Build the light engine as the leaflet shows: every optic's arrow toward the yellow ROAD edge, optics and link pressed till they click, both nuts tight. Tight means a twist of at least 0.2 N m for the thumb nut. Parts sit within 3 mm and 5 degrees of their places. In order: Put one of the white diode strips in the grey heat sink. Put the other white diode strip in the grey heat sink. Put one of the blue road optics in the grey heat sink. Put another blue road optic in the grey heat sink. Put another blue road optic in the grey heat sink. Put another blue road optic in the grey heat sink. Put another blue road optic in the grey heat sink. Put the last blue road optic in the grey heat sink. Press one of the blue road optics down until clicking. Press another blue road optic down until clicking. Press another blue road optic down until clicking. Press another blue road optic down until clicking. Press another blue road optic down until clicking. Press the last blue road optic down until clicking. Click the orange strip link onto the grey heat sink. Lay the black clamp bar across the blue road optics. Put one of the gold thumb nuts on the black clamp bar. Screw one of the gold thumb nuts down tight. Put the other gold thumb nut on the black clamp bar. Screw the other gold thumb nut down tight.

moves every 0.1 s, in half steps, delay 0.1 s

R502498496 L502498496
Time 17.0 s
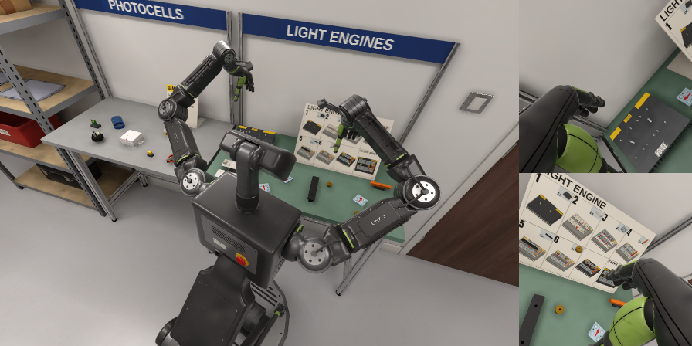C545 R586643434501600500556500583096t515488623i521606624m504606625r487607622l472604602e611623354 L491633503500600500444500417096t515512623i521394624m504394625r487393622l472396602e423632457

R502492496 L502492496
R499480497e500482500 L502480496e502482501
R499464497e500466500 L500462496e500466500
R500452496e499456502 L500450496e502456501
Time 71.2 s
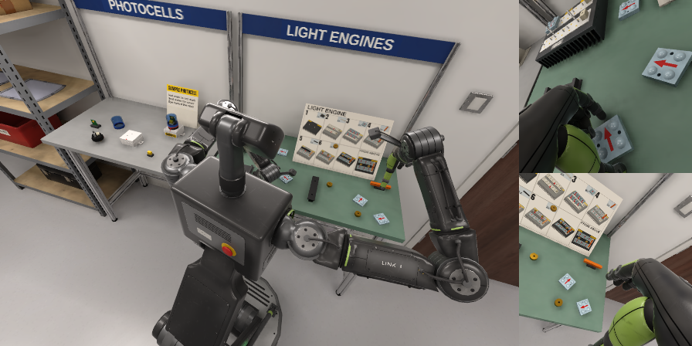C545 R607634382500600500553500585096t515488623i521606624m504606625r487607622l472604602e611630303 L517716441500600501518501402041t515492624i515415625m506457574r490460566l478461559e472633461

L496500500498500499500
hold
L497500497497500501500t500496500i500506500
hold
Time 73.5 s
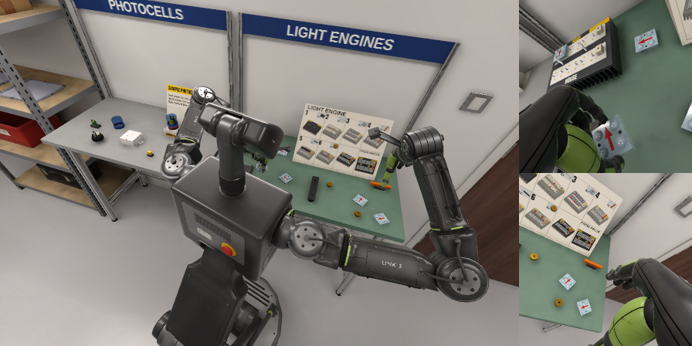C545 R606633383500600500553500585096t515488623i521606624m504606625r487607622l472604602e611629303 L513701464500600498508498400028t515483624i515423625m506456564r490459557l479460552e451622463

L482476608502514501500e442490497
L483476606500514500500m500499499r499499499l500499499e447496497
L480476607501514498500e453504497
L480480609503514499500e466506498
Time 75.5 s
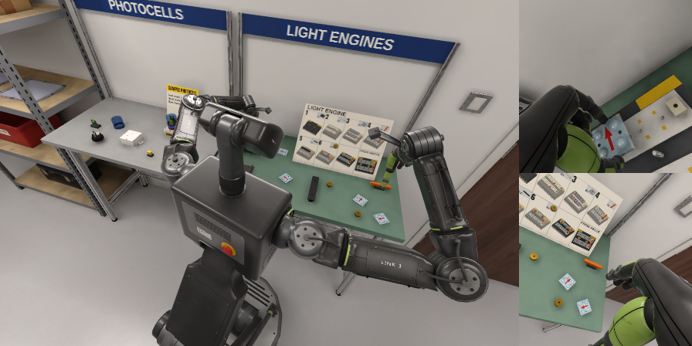C545 R606634383500600500553500585096t515488623i521606624m504606625r487607622l472604602e611630303 L503700536497600499476498403029t515483624i515423625m506455562r490458556l478458551e439632465

L499512497
L497510497
L497512497
L498508499
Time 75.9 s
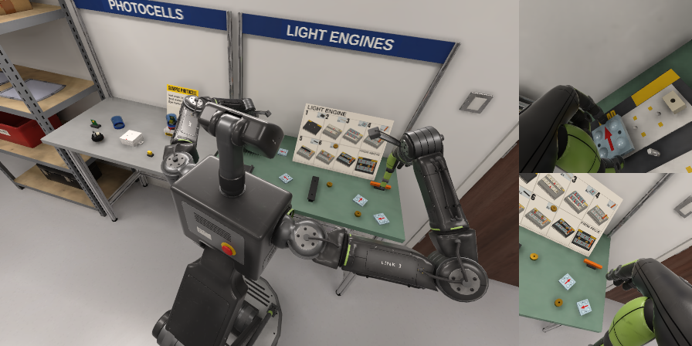C545 R606633383500600500553500585096t515488623i521606624m504606625r487607622l472604602e611630303 L503703536497600499476499403029t515483624i515423625m506455562r490458556l478458551e440633466

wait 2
Lt501491499i501508499r500499500
Lt500497500i500503500
Lt500501500i500499500r500501500
Lt500503500i500497500r500501500
Lt500504500i500495500
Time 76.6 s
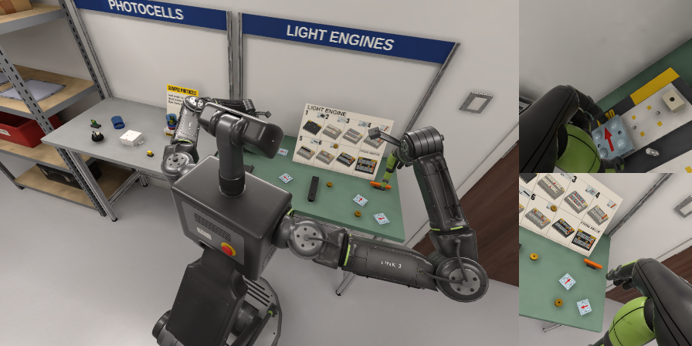C545 R606634383500600500553500585096t515488623i521606624m504606625r487607622l472604602e611630303 L503704536497600499476499403032t515485624i515422625m506455562r490458556l478458551e440634466

hold
Li500498500m500501502r500500502l500501501
L499498497m500502507r500500504l500502504
L499496497m500502507r500501503l501503504
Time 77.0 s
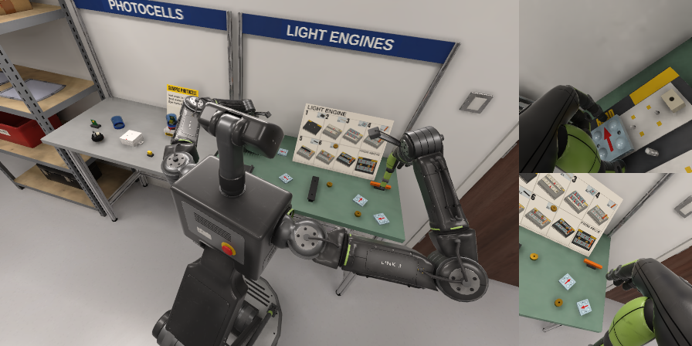C545 R606633383500600500553500585096t515488623i521606624m504606625r487607622l472604602e611630303 L503704536497600499476499403036t515488624i515418625m506456565r490459558l478459552e440634466

L498484499m500501507r500501506l501501505
L497468497m500500505
L496452485m500500504r500500504l500500503
L491444470r500500502
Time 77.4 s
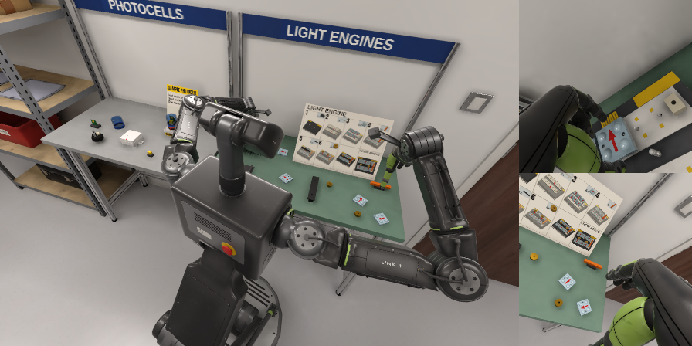C545 R606634383500600500553500585096t515488623i521606624m504606625r487607622l472604602e611630303 L503700535497600499476499403036t515489624i515418625m506457572r490460563l478460557e439632466

L485458439r500500502l500500502e455462489
L479480411e441468486
L476492398l501500501e439480485
L477494401r500500501e446486484
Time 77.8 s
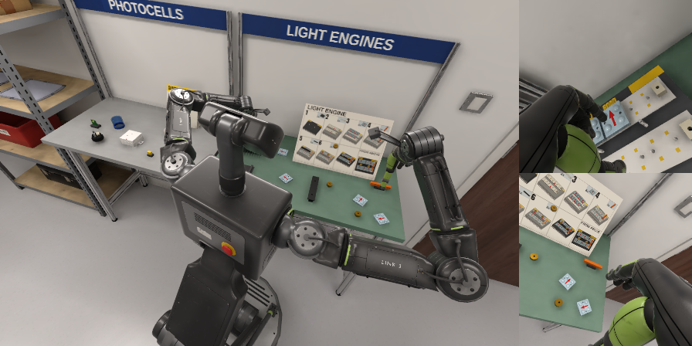C545 R606633383500600500553500585096t515488623i521606624m504606625r487607622l472604602e611629303 L499693518497600500476499403036t515489624i515418625m506457574r490460565l478460559e426624462

L481494418m500500501e458492486
L485496439e473494491
L493498466
hold
